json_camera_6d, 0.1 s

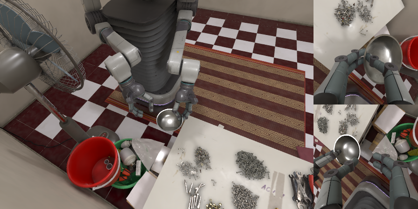R -51 30 720, 42 74 53, -91 35 23, 34, tips 0 -26 146, 12 25 147, -12 25 147. L 113 63 762, -12 91 40, -92 5 -39, 0, tips 0 6 145, 12 -5 146, -12 -7 146. Camera 788, -6 -59 -81
{"right": {"position": [-0.051, 0.030, 0.720], "rotation": [0.010, 0.577, -0.817, -0.908, 0.347, 0.234], "gripper": 0.034, "thumb": [0.000, -0.026, 0.146], "index": [0.012, 0.025, 0.147], "middle": [-0.012, 0.025, 0.147]}, "left": {"position": [0.113, 0.063, 0.762], "rotation": [0.370, 0.413, -0.832, -0.921, 0.047, -0.386], "gripper": 0.000, "thumb": [0.000, 0.006, 0.145], "index": [0.012, -0.005, 0.146], "middle": [-0.012, -0.007, 0.146]}}

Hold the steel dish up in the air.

{"right": {"position": [-0.051, 0.030, 0.720], "rotation": [0.010, 0.577, -0.817, -0.908, 0.347, 0.234], "gripper": 0.034, "thumb": [0.000, -0.027, 0.145], "index": [0.012, 0.025, 0.147], "middle": [-0.012, 0.025, 0.147]}, "left": {"position": [0.082, 0.054, 0.763], "rotation": [0.332, 0.435, -0.837, -0.930, 0.003, -0.368], "gripper": 0.000, "thumb": [0.000, -0.024, 0.124], "index": [0.012, 0.020, 0.132], "middle": [-0.012, 0.016, 0.133]}}
